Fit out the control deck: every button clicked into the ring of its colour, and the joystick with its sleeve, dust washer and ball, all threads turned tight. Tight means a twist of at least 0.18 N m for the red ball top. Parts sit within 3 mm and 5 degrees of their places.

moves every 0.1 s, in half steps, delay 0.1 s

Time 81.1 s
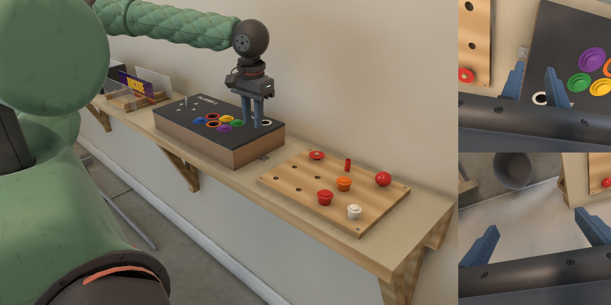C529 R605546355500600500440500580110e583521234 L509598455499600501434499575030e393529509

L556502400e613464479
L556504400e614468473
L557502398e617470468
L556500402e614472463
L556500400e615476457
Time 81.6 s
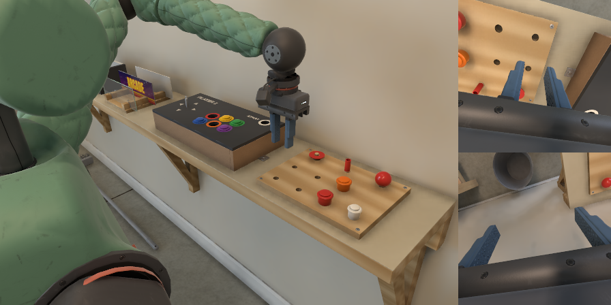C529 R605546355500600500440500580110e583521234 L525599428499600501435499576030e422518502

L554502404e612482455
L554504404e610486450
L548504413e598490452
L536508431e580498461
L524510457
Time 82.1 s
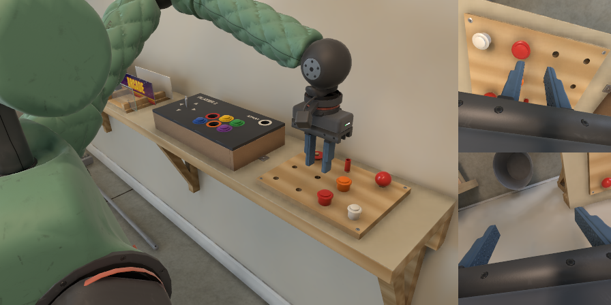C529 R605546355500600500440500580110e583521234 L540600403499600501435499576030e450511489

L509506481
hold
hold
hold
hold
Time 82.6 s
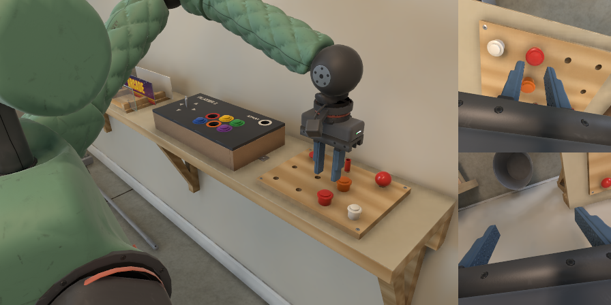C529 R605546355500600500440500580110e583521234 L542602399500600500435500576030e457511485

L498498500
L498500502
hold
hold
hold
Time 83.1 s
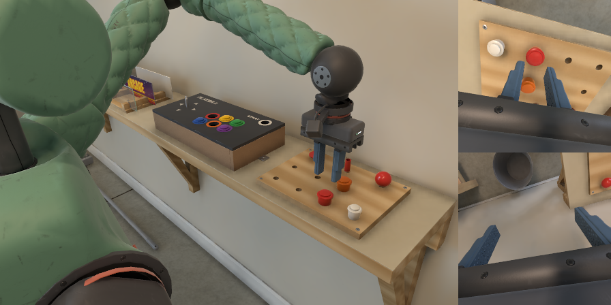C529 R605546355500600500440500580110e583521234 L542602399500600500435500576030e457511486

hold
L496514499
L496530499
L498542502
L498542502e522522502
L496534499
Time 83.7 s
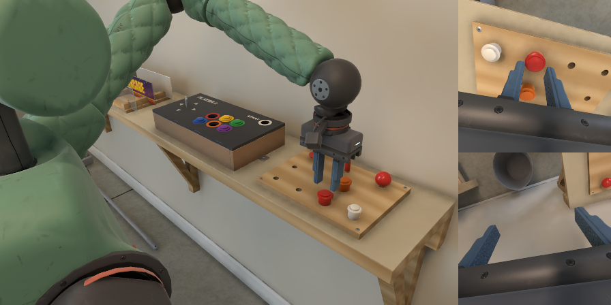C529 R605546355500600500440500580110e583521234 L542609400500600500434500576030e459514486

L498520500
hold
hold
hold
L498500500500500500484
hold
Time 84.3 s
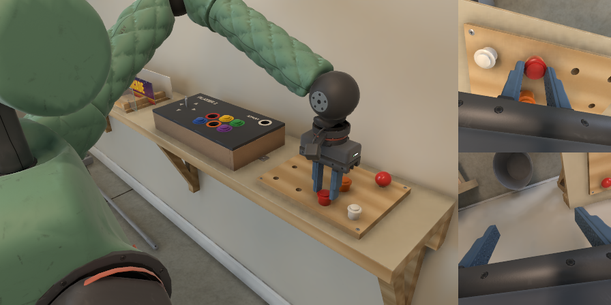C529 R605546355500600500440500580110e583521234 L542613399500600500435500576030e461515486

hold
hold
L498490502
L498470502
L493442505
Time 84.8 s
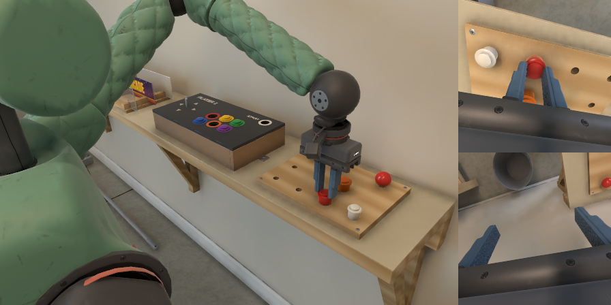C529 R605546355500600500440500580110e583521234 L542612400500600500435499576023e461515486

L488416512e467474502
L474412532e445476515
L457426559e421492533
L445454582e411510545
L439474595e404522550
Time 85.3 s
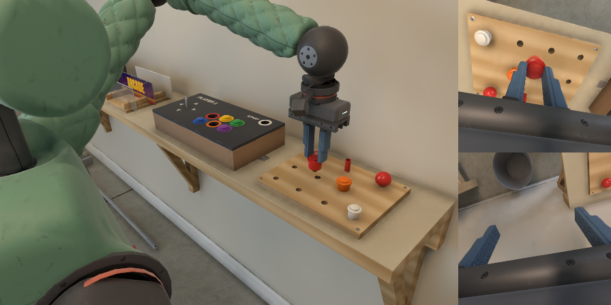C529 R605546354500600500440500580110e583521234 L536593409500600500435500576023e447510490

L437490594500500500500e406530548
L437496594e405536546
L437498592e406538540
L434500596e400544537
L437498594e403544532
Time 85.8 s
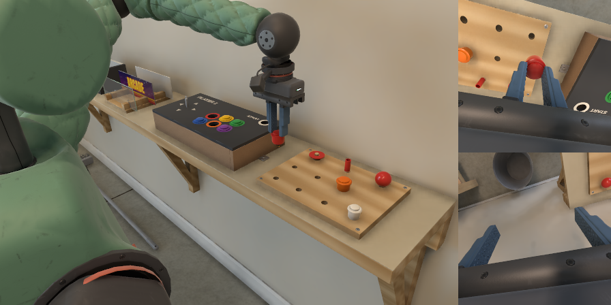C529 R605546355500600500440500580110e583521234 L519592434500600500435500576023e417517502

L435498594e402546527
L437498592e407548522
L437500594e407552518
L436500596e408552512
L437498594e413552507
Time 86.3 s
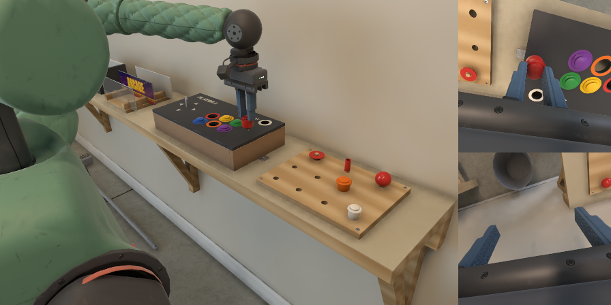C529 R605546355500600500440500580110e583521234 L502592460500600500435501576023e388529509

L434498596e414552503
L437498594e421550500
L439498591e429550498
L442498587e436550497
L448498576e448540495
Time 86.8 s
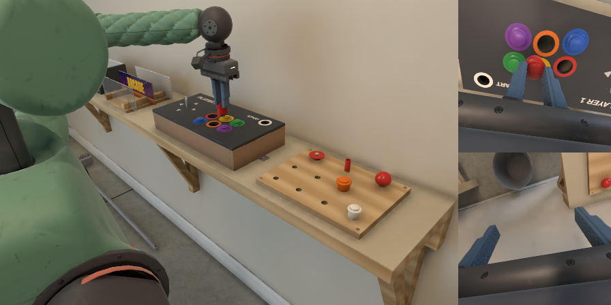C529 R605546355500600500440500580110e583521234 L486592485500600500435501576023e364544509

L462498556
L478496531
L492496511
hold
hold
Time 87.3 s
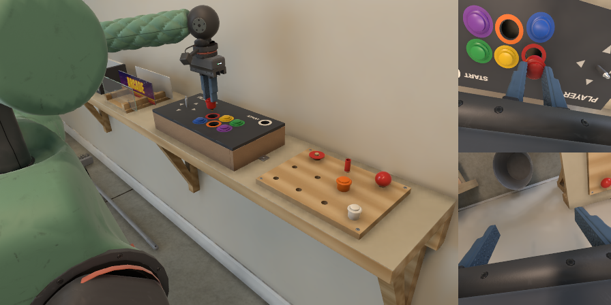C529 R605546355500600500440500580110e583521234 L479592496500600500435500576023e353551508

hold
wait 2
L501494496
hold
L501496496
hold
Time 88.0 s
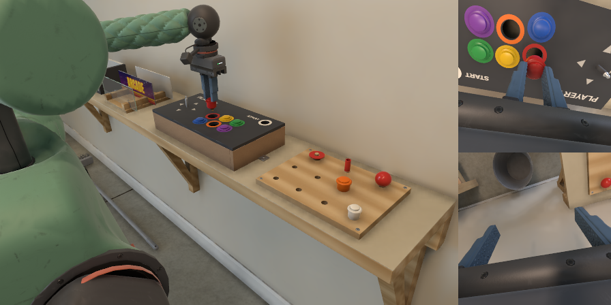C529 R605546355500600500440500580110e583521234 L479592496500600500435500576023e354551508

hold
L498510498
L498524498
L498532498
L498530498
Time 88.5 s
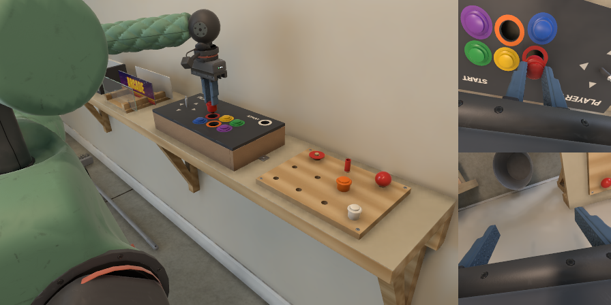C529 R605546355500600500440500580110e583521234 L479596496500600500434500576023e354552508

L498526498
L499520496
L499520496
L498520498
L498520498e508494501
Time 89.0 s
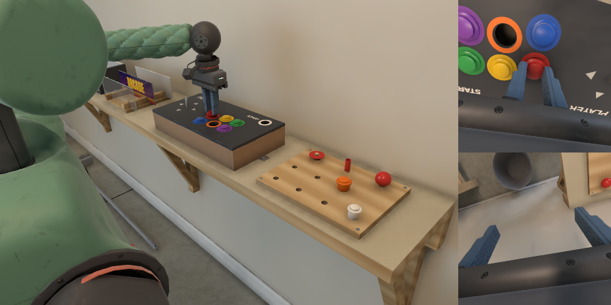C529 R605546355500600500440500580110e583521234 L479603496500600500435500576023e353555508

L500520498e508498503
L501524496e511500504
L499532496
L499534496
L498532498
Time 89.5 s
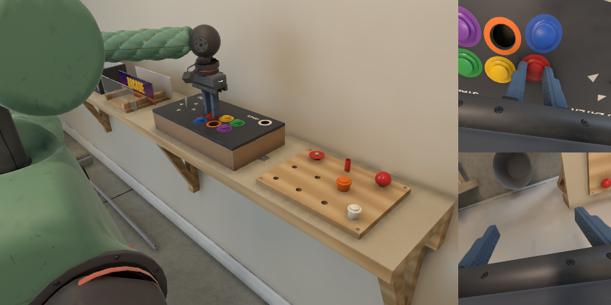C529 R604546354500600500440500580110e583521234 L479604496501600501434499576023e353555508

L498520498
L498508498
L499500496
L501494496
L501492496
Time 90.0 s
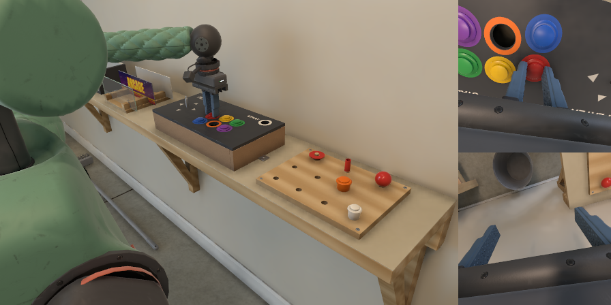C529 R605546355500600500440500580110e583522234 L479604496500600500435500576023e353555508

hold
hold
hold
L501492496500500498510
L501492496500500498507
hold
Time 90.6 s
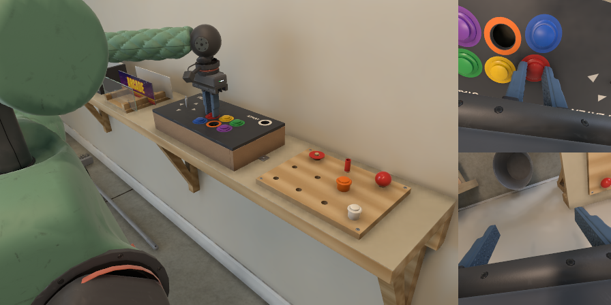C529 R605546355500600500440500580110e583521234 L479604496500600500435500576023e353555508

hold
L500496498
L503482492
L513468482
L536464458
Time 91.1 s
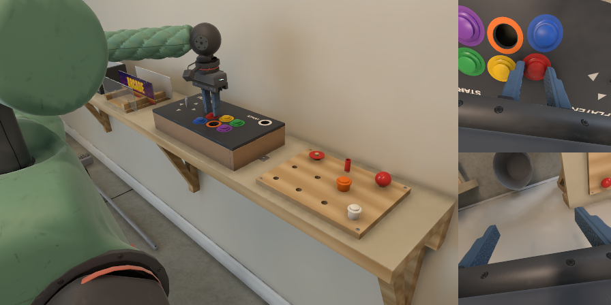C529 R605546355500600500440500580110e583521234 L479603495501600500435500576030e353554508

L557470433e579440510
L569484419e598434509
L574492416e604440508
L574498416e606450507
L572500413e611450501
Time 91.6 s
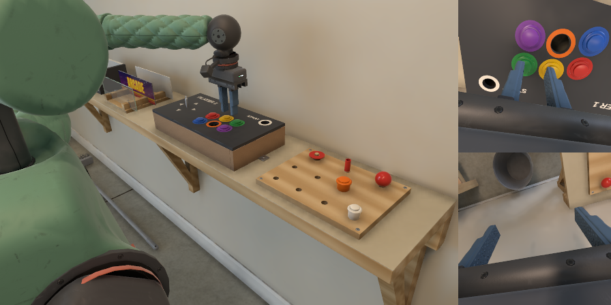C529 R605546355500600500440500580110e583521234 L495597478500600501434500576030e372541510

L572502413e616452496
L574500414e619456493
L574502416e618462488
L573502417e619466482
L574500414e622468477
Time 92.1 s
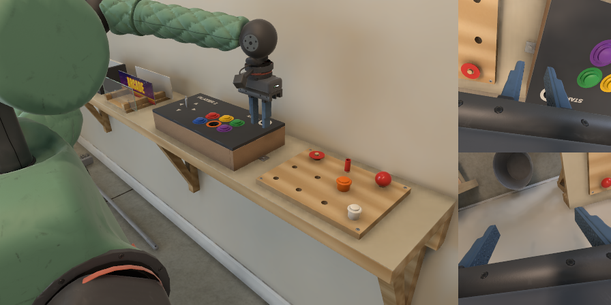C529 R605546355500600500440500580110e583521234 L515598456500600501434500575030e401528509

L574500414e623474473
L574500414e621478469
L574502416e618482464
L571500417e615486459
L571500419e611490457
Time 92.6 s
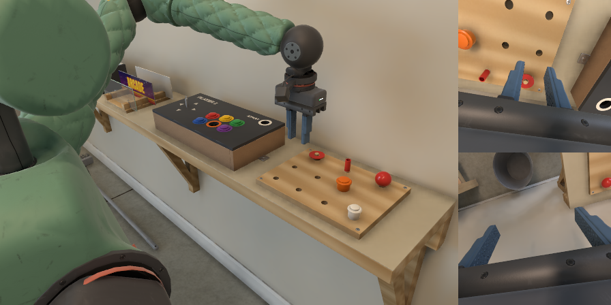C529 R605546355500600500440500580110e583521234 L535599433500600501435499576030e431519500

L569502421e610494454
L564504424e602498453
L549508444e580506463
L529512464e555512477
L511506484e530510489
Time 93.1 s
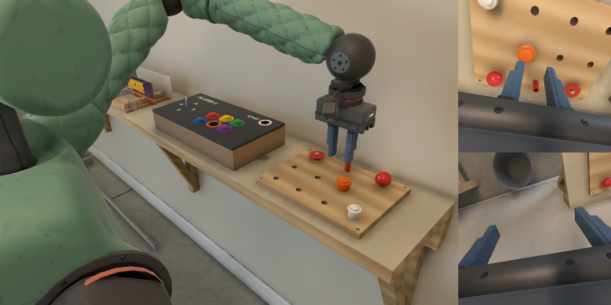C529 R605546354500600500440500580110e583521234 L553601413500600501435499576030e456516489

hold
hold
hold
hold
hold
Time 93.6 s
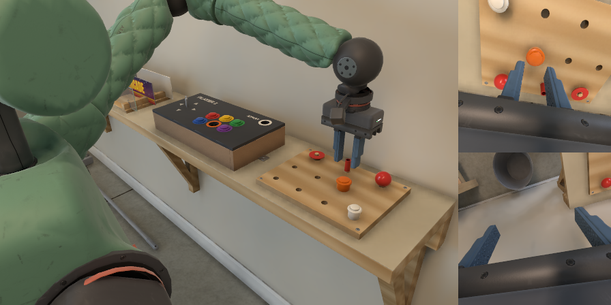C529 R605546355500600500440500580110e583521234 L555602411500600500435500576030e459516487

L497498504
hold
L495498503
hold
hold
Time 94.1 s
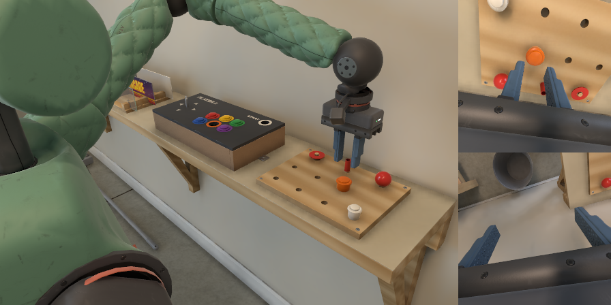C529 R605546355500600500440500580110e583521234 L555602411500600500435500576030e459516488

L498498500
L498506500
L498520500
L496534499
L496544499
L498540502e522524500
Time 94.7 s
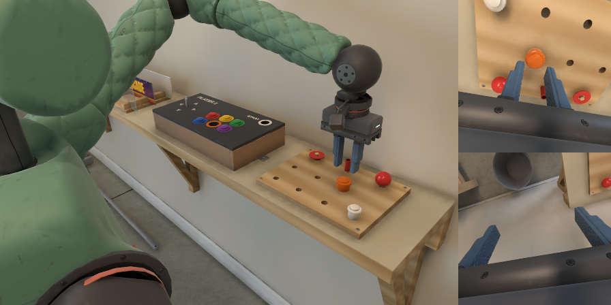C529 R605546355500600500440500580110e583521234 L555606411500600500435500576030e460518488

L498528502
L496514499500500500500
hold
hold
L498498500500500500485
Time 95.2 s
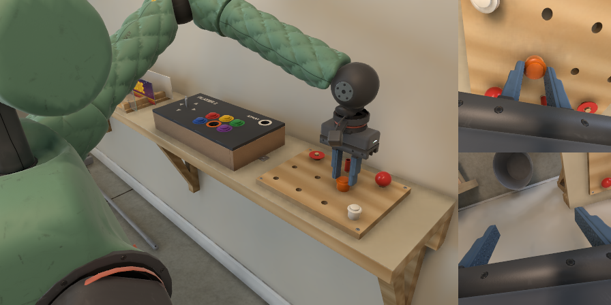C529 R605546355500600500440500580110e583521234 L555613411500600500435500576030e462521489

hold
hold
L498500502
L498490502
L498470502
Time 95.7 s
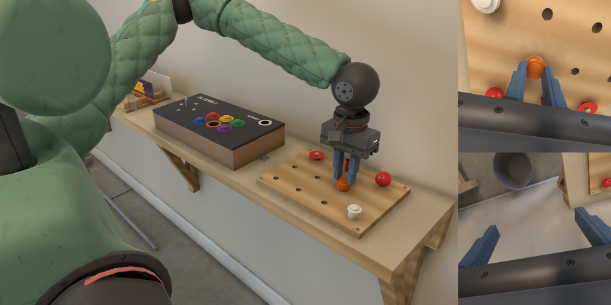C529 R605546355500600500440500580110e583521234 L555613411500600500435500576023e462521488

L493442503500500500490
L486418510e474474499
L469414527e452472510
L445426549e428484528
L427452566e416502540
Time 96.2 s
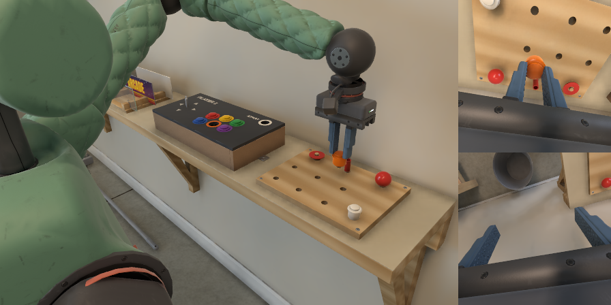C529 R605546354500600500440500580110e583521234 L551596415500600500435500576023e454515489

L420474575e409514545
L415490578e403522546
L415496578e401528543
L416498575e404532538
L415498576e398536535
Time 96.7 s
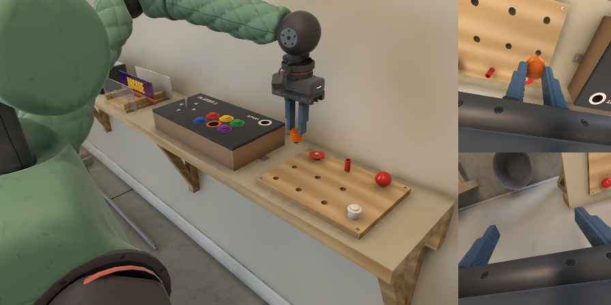C529 R605546355500600500440500580110e583521234 L530592435500600500435500576023e426517501

L415498578e397538531
L415500576e398542527
L413500578e395546522
L415500576e398548516
L417498577e399550511
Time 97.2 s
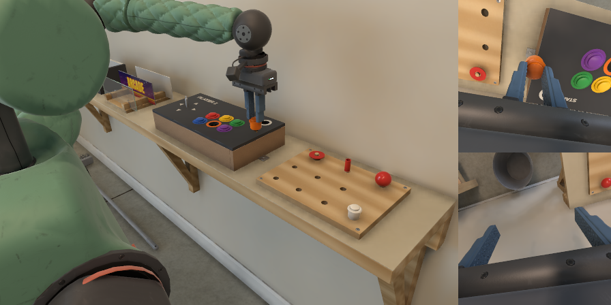C529 R605546355500600500440500580110e583521234 L507592456500600500435500576023e395527508

L417498577e399554507
L418498575e400556503
L420498571e409554498
L432498561e430548496
L452498544e454534496
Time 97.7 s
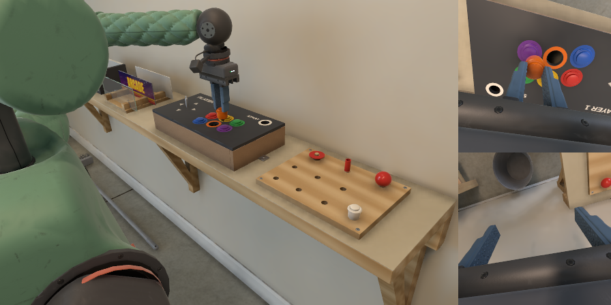C529 R605546355500600500440500580110e583521234 L485592476500600500435500576023e365542509

L471498525
L488496510
hold
hold
hold
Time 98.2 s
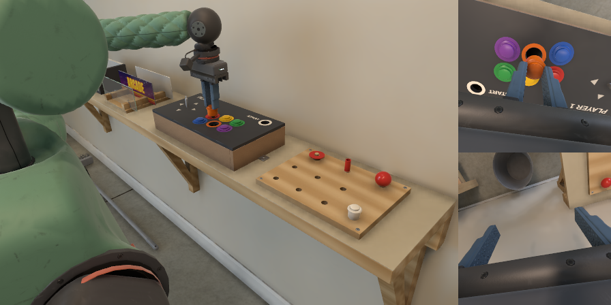C529 R605546355500600500440500580110e583521234 L480592481500600500435500576023e357548508

hold
hold
L499496496
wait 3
L500512498
L500526498
